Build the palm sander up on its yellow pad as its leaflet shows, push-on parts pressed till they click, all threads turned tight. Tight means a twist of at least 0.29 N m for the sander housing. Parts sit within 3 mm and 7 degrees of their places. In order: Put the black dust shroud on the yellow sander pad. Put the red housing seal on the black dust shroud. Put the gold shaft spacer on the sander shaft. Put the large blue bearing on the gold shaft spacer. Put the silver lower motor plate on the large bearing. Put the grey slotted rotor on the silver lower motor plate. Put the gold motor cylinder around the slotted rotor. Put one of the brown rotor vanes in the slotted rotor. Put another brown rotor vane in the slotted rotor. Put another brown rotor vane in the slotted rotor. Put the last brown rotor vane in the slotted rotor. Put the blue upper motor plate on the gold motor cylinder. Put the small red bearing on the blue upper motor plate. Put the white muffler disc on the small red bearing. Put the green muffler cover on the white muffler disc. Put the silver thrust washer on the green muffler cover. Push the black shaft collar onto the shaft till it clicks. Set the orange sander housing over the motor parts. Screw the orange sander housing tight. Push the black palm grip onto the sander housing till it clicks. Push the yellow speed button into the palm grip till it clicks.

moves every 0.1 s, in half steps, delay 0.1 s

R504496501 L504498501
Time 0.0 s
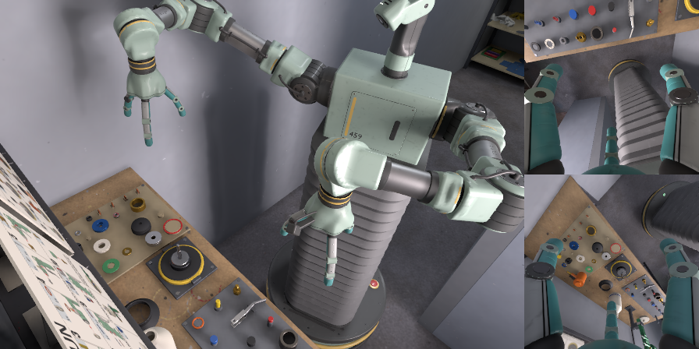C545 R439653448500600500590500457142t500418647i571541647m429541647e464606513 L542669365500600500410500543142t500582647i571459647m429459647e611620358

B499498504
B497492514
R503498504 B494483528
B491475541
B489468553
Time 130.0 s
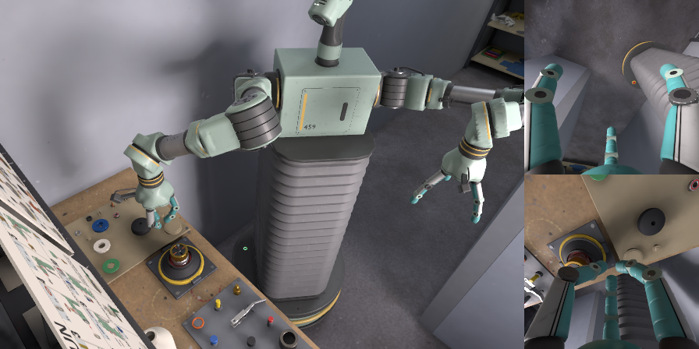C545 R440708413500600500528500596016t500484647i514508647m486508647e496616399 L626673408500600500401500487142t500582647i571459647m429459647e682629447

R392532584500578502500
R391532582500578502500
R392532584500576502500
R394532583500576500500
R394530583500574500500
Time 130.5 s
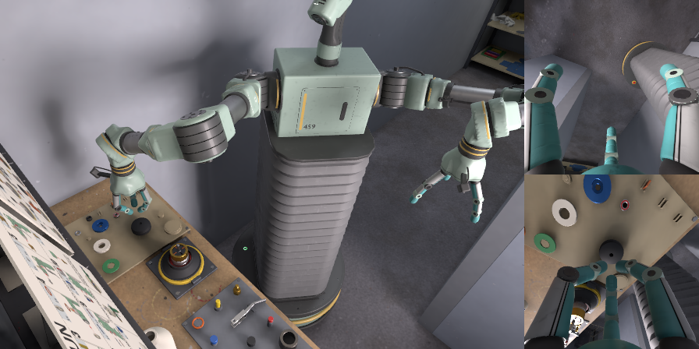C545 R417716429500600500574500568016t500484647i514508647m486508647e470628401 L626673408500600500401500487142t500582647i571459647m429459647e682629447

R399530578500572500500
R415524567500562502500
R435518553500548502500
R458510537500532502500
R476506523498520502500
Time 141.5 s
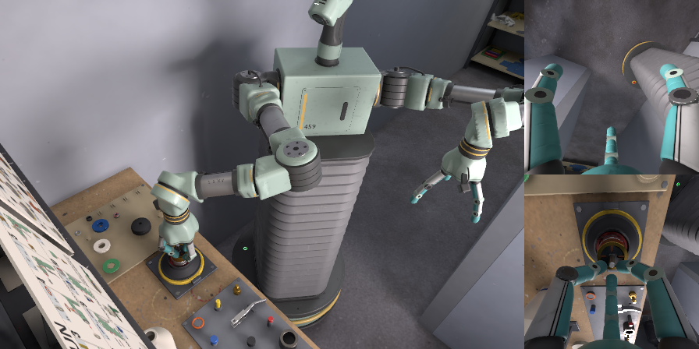C545 R461716390500600500597500523014t500485647i514508646m487507646e529639397 L626673408500600500401500487142t500582647i571459647m429459647e682629447

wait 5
R496498503
hold
hold
hold
R498492502
R498486502
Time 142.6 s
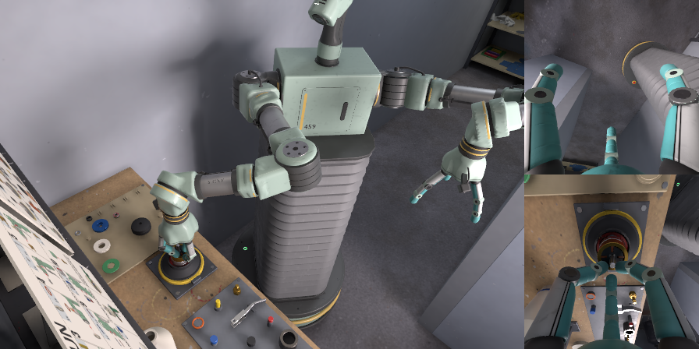C545 R461716390500600500597500523013t500486647i513507646m487507646e528639397 L626673408500600500401500487142t500582647i571459647m429459647e682629447

R498482502
R498482502
R498486502
hold
hold
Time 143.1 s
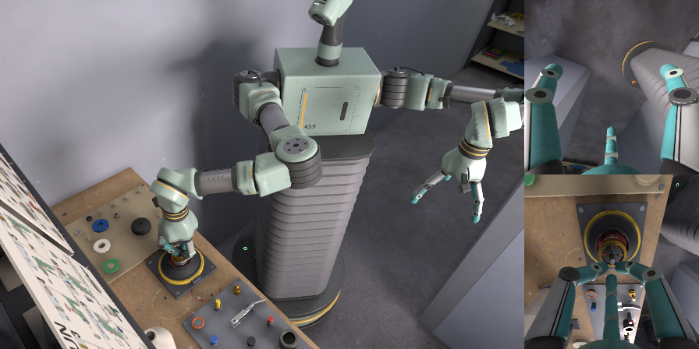C545 R461713390500600500597500523013t500486647i513507646m487507646e528637397 L626673408500600500401500487142t500582647i571459647m429459647e682629447

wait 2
Rt500490504i508505504m492505504
Rt500468507i527516507m473516507
Rt500446504i546527504m454527504
Rt500446497i550528497m450529497
Rt500462493i536520493m464521493
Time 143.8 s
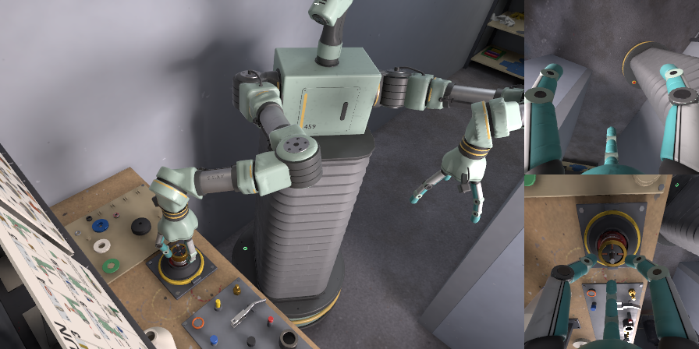C545 R461713390500600500597500523088t500446654i544526654m456525654e528637397 L626673408500600500401500487142t500582647i571459647m429459647e682629447

Rt500480494
Rt500492497
Ri503502499
R498496502t500506500i497499500m503498500
R496484503t500514500i490494500m511494500
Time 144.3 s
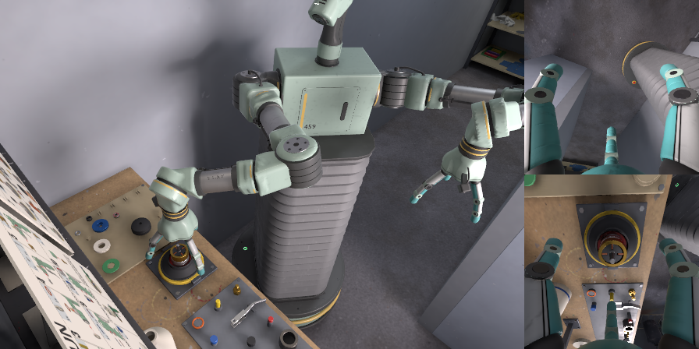C545 R461713390500600500597500523142t500417647i571541647m429541646e528637397 L626673408500600500401500487142t500582647i571459647m429459647e682629447

R493474505500502500500
R482470512500512500500t500510499i491495499m509495499
R467474519500526500500t500506500i491495500m509495500
R448490528500544500500t500505500i490495500m510494500
R432504538500558500500t500505500i490494500m511494500
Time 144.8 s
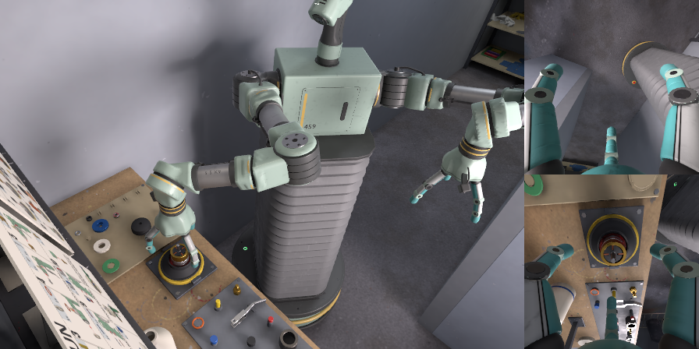C545 R458709392499600500599501515114t500434647i556532647m444532647e525635397 L626673408500600500401500487142t500582647i571459647m429459647e682629447

R413518547500572498500t500506500i490494500m510494500
R400524552500582500500t500507500i490494500m510494500
R393528557500588500500t500508500i490494500m510494499e395546483
R391530560500590500500t500508500i490494497m510494496
R389528560498590500500t500509500i490494493m510494492
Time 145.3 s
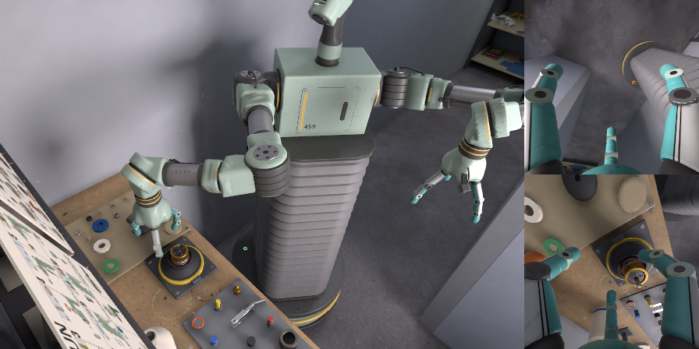C545 R440713401500600500593500462084t500444647i541524647m460523646e505643393 L626673408500600500401500487142t500582647i571459647m429459647e682629447

R389528560498590500500t500509500i490494489m506497494
R391528560498590500500t500510497i496498494m504498494
R391530560500590502500t500512492i497499495m503498495
R391528560500592502500t500512489
R391528560500590502500t500505499i495497497m504497497
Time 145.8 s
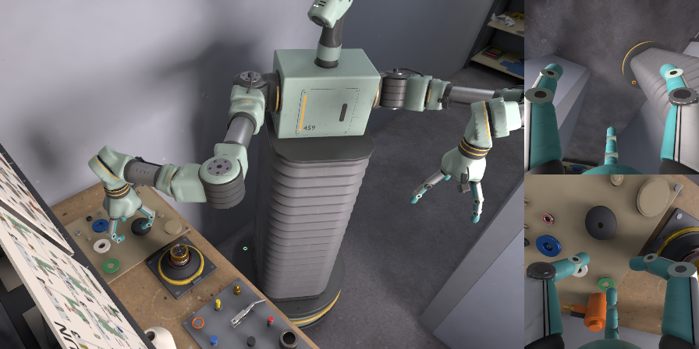C545 R417719413500600500552500414057t500460642i531518637m469518636e481655395 L626673408500600500401500487142t500582647i571459647m429459647e682629447

R393528559498590500500t500498502i500500499m500500499
R397526558498586500500t500501498
R414520549500572500500t500502498i499499500m501499500
R432514539500556500500t500505497i495497498m505497498
R456508525500538502500t500501498i501500501m500501501
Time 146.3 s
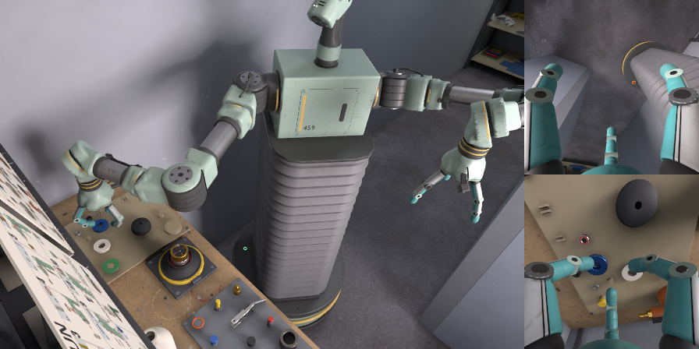C545 R397725423501600500495500400052t500465638i529517635m471516635e461665403 L625673408500600500401500487142t500582647i571459647m429459647e682629447

R475504517498524502500i502501501
R487502509498514502500t500499498
R493500507
Rm499500500
hold
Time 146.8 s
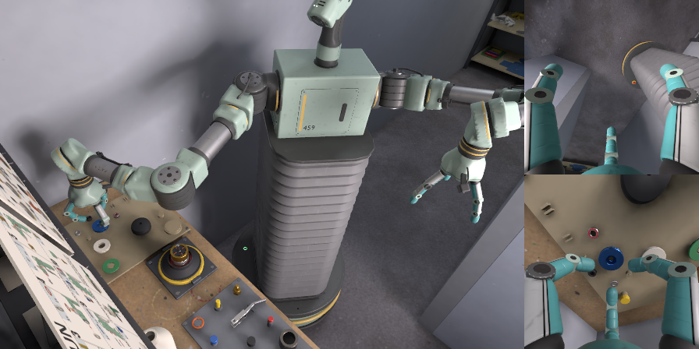C545 R392727426500600500481500402052t500465636i529517636m471517636e458668405 L626673408500600500401500487142t500582647i571459647m429459647e682629447

R500496502500500500500
R502496502
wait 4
R504496501
hold
hold
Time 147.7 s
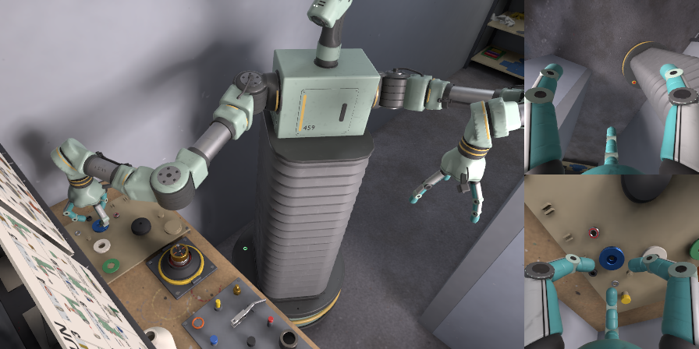C545 R392726426500600500480500402053t500465636i529517636m470517636e458668405 L626673408500600500401500487142t500582647i571459647m429459647e682629447

hold
hold
R503508504
R503522504
R503540504
R503550504
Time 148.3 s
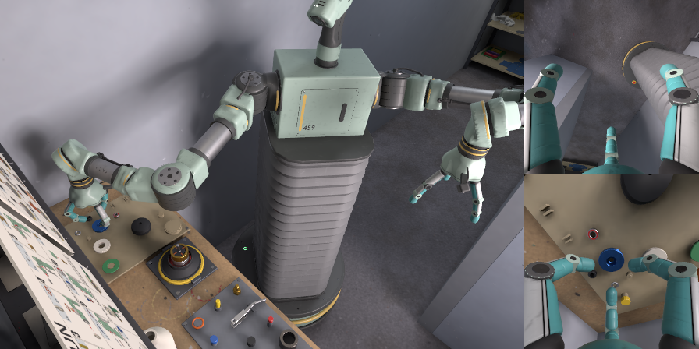C545 R392729426500600500480500402053t500465636i529517636m470517636e459670405 L626673408500600500401500487142t500582647i571459647m429459647e682629447

R503546504
R500534502
R500518502
hold
hold
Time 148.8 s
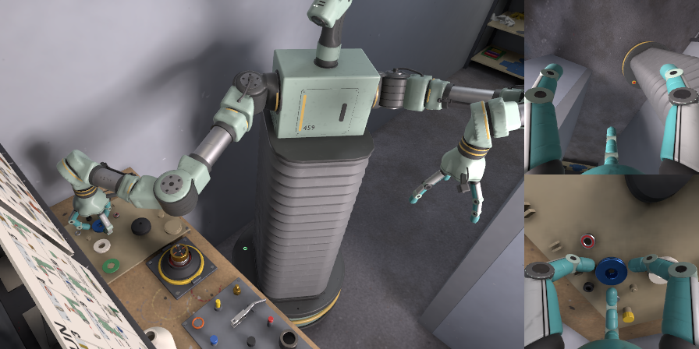C545 R392737426500600500480500402053t500465636i529517636m470517636e459676407 L626673408500600500401500487142t500582647i571459647m429459647e682629447

Rt500503498i497498497m503498497
Rt500512497i490495497m510494497
Rt500503499i497499499m503498499
Rt500500499i499500499m501500499
R502498502t500495501i497498498m503499498
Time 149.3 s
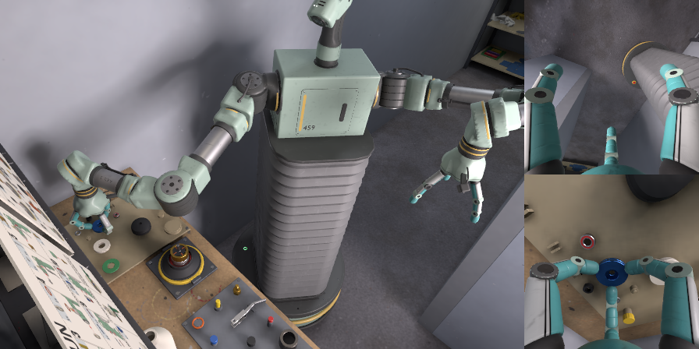C545 R392737426500600500480500402043t500470634i525515634m475515634e459676407 L626673408500600500401500487142t500582647i571459647m429459647e682629447

Rt500499500i494496497m506496497
Rt500502500i493495497m507496497
Rt500503498i495497498
Rt500504498i495497498m506497498
Rt500504498i494497497m507497497
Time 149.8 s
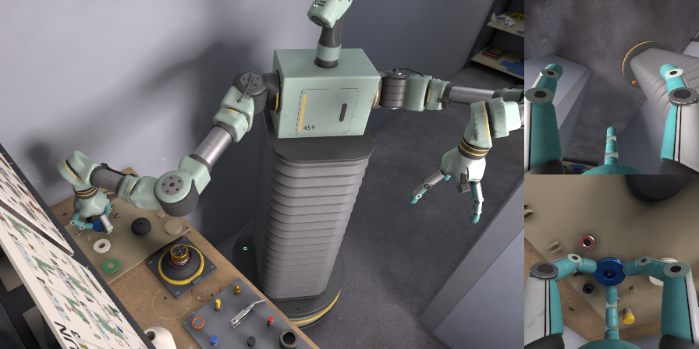C545 R392737426500600500480500402040t500469633i523513632m477513632e459676407 L626673408500600500401500487142t500582647i571459647m429459647e682629447

Ri493497497m507496497
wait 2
R502484502
R510468498
R534448485e532458474
R563438470e563446457
R593436456e590450450
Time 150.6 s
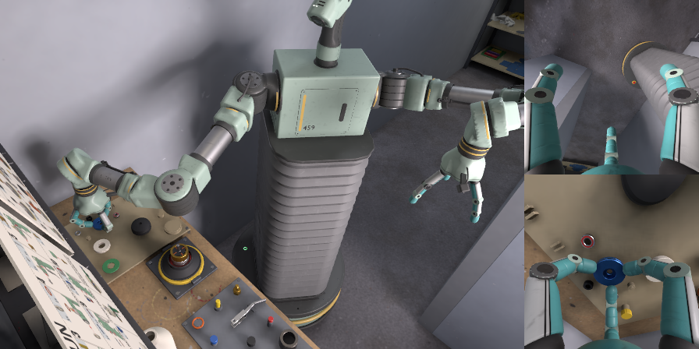C545 R395732425500600500480500402040t500469634i523513632m477513633e463670403 L625673408500600500401500487142t500582647i571459647m429459647e682629447

R610442448e612454448
R619446443e622462454
R621448440e627462461
R621448442
R621448442
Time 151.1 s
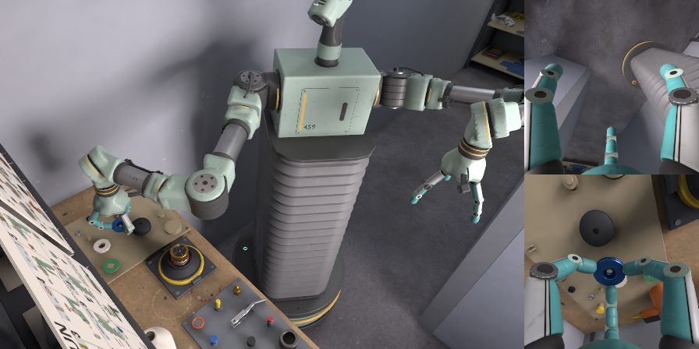C545 R417721413499600500481500402040t500469634i523513632m477513633e487662394 L626673408500600500401500487142t500582647i571459647m429459647e682629447

R621450442
R621450442
R621450440
R619450441
R612456446
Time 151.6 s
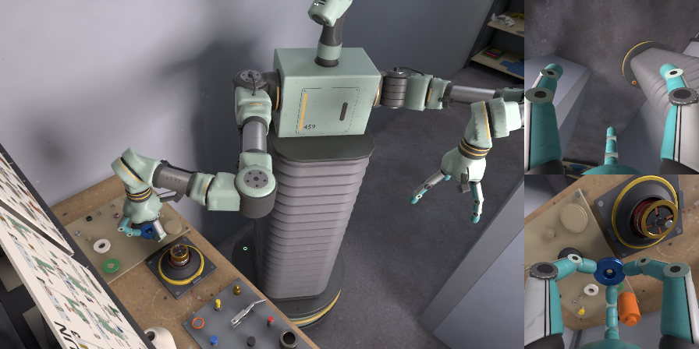C545 R442711401499600500480500402040t500469634i523513632m477513633e514655393 L626673408500600500401500487142t500582647i571459647m429459647e682629447

R599468453
R567492469t500503499m508497495
R536510485
R511516496
hold
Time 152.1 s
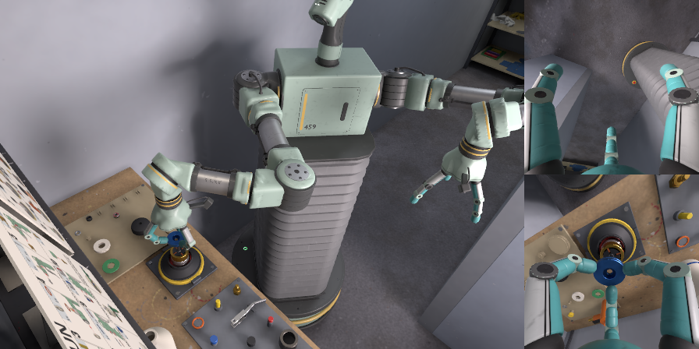C545 R458708393499600500480500402040t500468634i523512632m478513632e527656396 L626673408500600500401500487142t500582647i571459647m429459647e682629447

hold
hold
hold
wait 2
R496498503i492498496m507496497
R494500503
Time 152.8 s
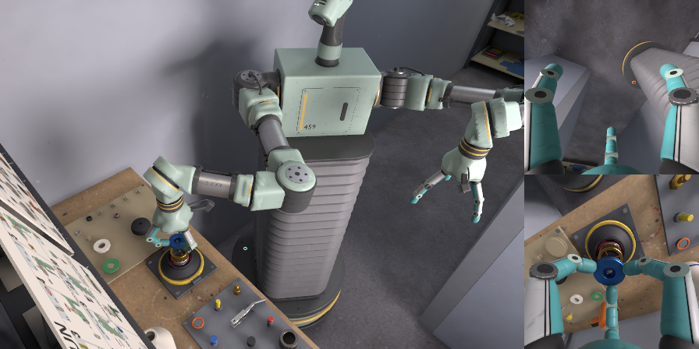C545 R458709393500600500480500402040t500468634i523512632m478513632e527656396 L626673408500600500401500487142t500582647i571459647m429459647e682629447

hold
hold
hold
R498506500
R500516500e502512502
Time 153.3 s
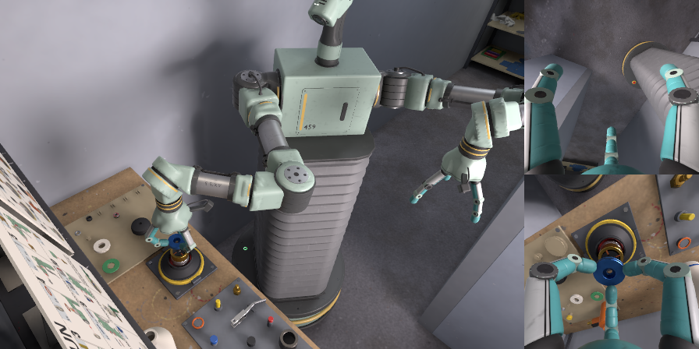C545 R457709393500600500480500402040t500468634i522513632m477513632e527656396 L626673408500600500401500487142t500582647i571459647m429459647e682629447

R500528500
R500536500
R498536502
R498532502
R498522502
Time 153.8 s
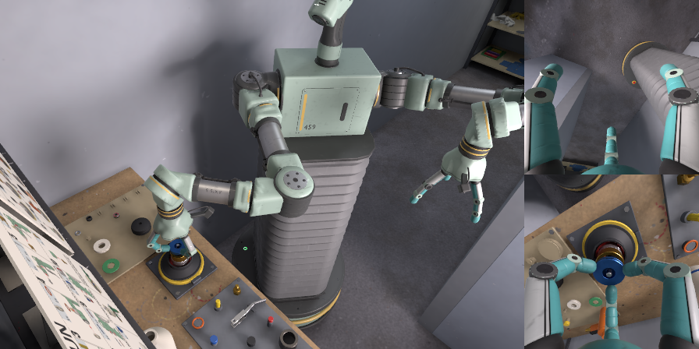C545 R457716393500600500480500402040t500468634i522513632m477513632e527662397 L626673408500600500401500487142t500582647i571459647m429459647e682629447

hold
Ri494496497m507497496
hold
hold
Rt500502499i497498498m503498498
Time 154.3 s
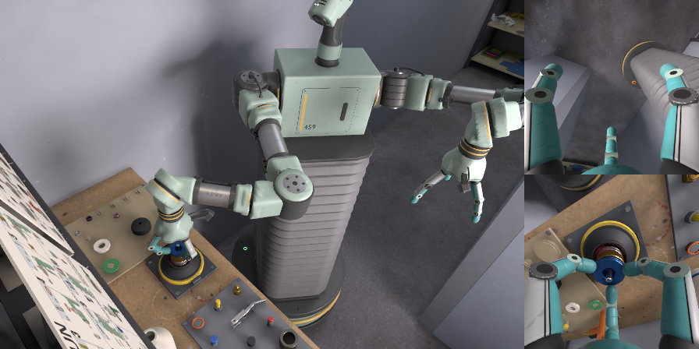C545 R458718393500600500480500402040t500468634i522513632m478513632e527663397 L626673408500600500401500487142t500582647i571459647m429459647e682629447

Rt500501500i499500500m500500501
Rt500498502i501501500m498501500
Rt500497503i503502500m497501500
Rt500496505i504502500m496502500
hold
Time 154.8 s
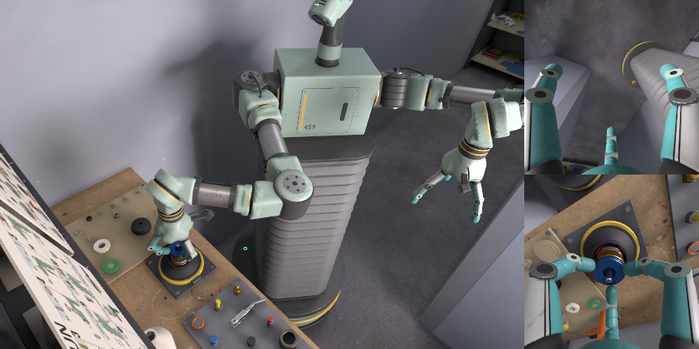C545 R457718393500600500480500402045t500465637i524515632m475514632e527663397 L626673408500600500401500487142t500582647i571459647m429459647e682629447

Rt500499501i505503503m495503503
Rt500502496m496502502
Rt500502496m497502502
hold
Ri501500500
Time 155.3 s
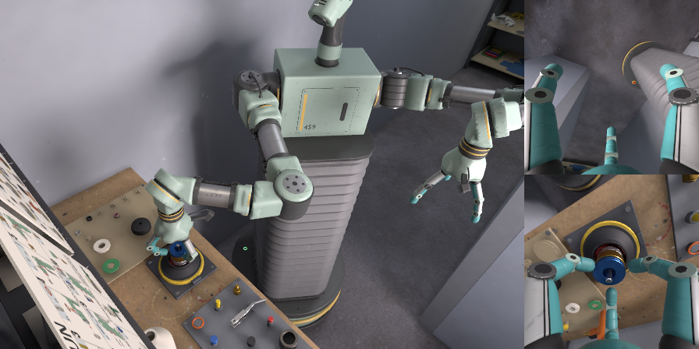C545 R457718393500600500480500402052t500466635i529517635m471517635e527663397 L626673408500600500401500487142t500582647i571459647m429459647e682629447

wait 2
R498484502
R493470505t500505498i496498498m504498498
R477452519t500512498i490494498m510494498
R456444535t500502499i498498499m502499499
R429458556t500499499i500500499m500500499
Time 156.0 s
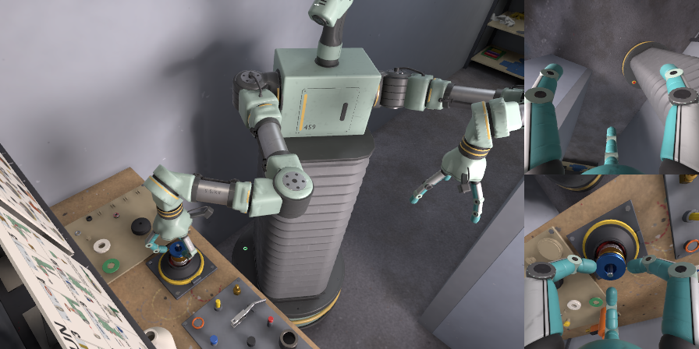C545 R456713394500600500480500402039t500473633i524514634m476514634e524658396 L626673408500600500401500487142t500582647i571459647m429459647e682629447

R410478570500498500500t500504499i496497499m504498499
R397498581t500497501i495497498m505497498
R394508585t500499500i497498500m503498500
R394510585500498500500t500504500i497499500m503498500
R394510585t500505498i498499499m502499499
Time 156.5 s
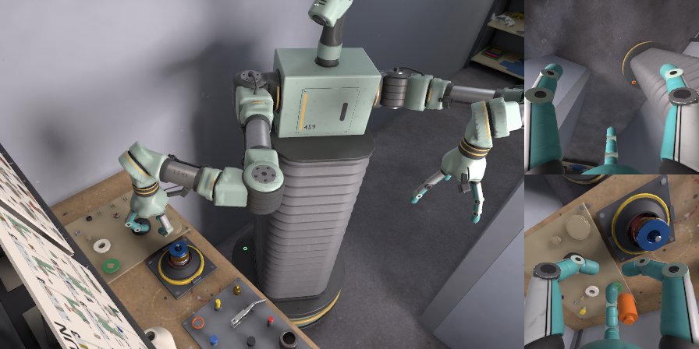C545 R437710408500600500481500402036t500470633i521512632m479512632e502653392 L626673408500600500401500487142t500582647i571459647m429459647e682629447

R394510585500498500500t500504500i498499500m502499500e376494510
R394510585t500500499i498499499m502499499
R394512585500498500500t500502499i496498498m504498498
R396516585t500501500i499500500m501500500
R403530580t500503499i497498499m503498499
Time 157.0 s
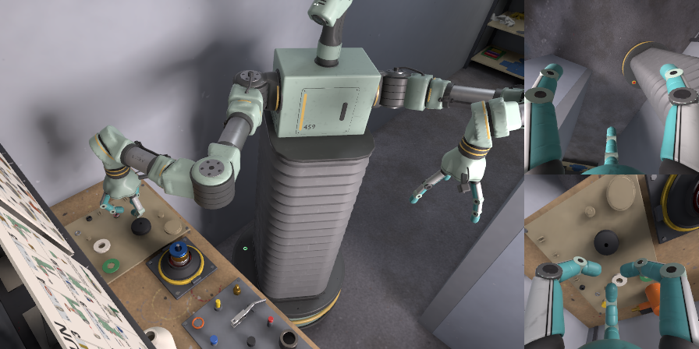C545 R415713425501600500483500402027t500476632i518510631m482510631e475652396 L626673408500600500401500487142t500582647i571459647m429459647e682629447

R414546571500498502500t500500501i500500501m500500501
R438556551t500501501i502501501m498501501
R463558531
R485546515
R496532509
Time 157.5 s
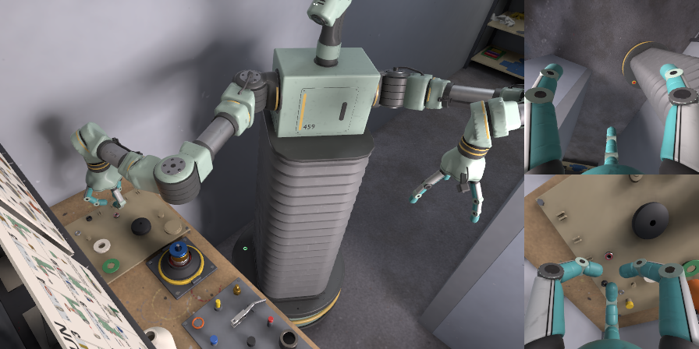C545 R401723436500600500484500401027t500478633i518511632m481511632e461661402 L625673408500600500401500487142t500582647i571459647m429459647e682629447

R501516504
R501508504
R500502502
hold
hold
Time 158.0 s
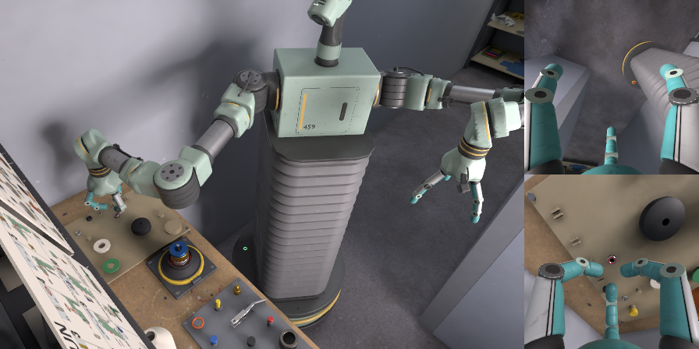C545 R401727437500600500484500401028t500478633i519511632m481511632e461664403 L626673408500600500401500487142t500582647i571459647m429459647e682629447

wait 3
R504496501
hold
hold
R503496504
hold
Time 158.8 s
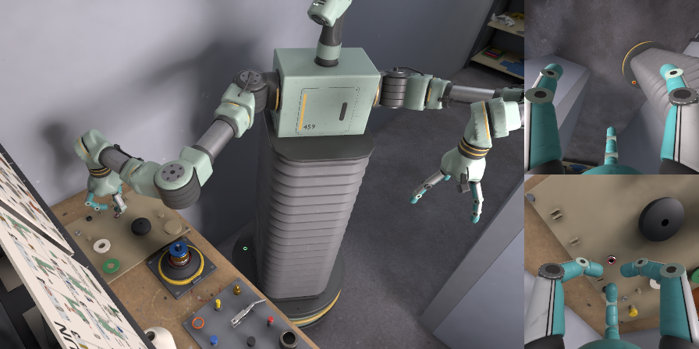C545 R401727436500600500484500401028t500478633i519511632m481511632e462664403 L626673408500600500401500487142t500582647i571459647m429459647e682629447

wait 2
R500508502
R501522504
R501540504
R501552504
R500548502
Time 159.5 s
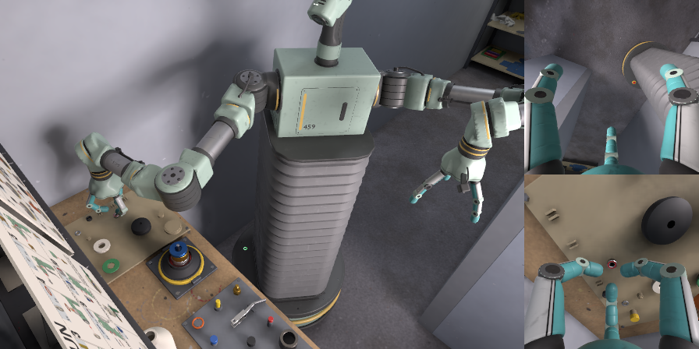C545 R401732437500600500484500401028t500478633i519511632m481511632e462668403 L626673408500600500401500487142t500582647i571459647m429459647e682629447

R500536502
R502518502
hold
R502500502
Rt500505499i497498500m503498500
